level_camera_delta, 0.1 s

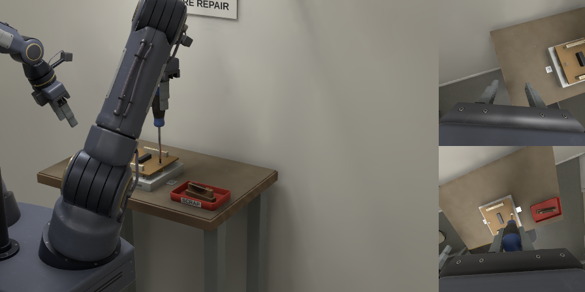R -149 561 1713, 0 100 0, 69 0 -72, 29. L -410 650 1853, 34 91 25, 60 0 -80, 58. Base. Camera 769, 0 37 93, 100 0 0

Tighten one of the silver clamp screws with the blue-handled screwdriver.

R501505499500558500471 L500500500 B500500500
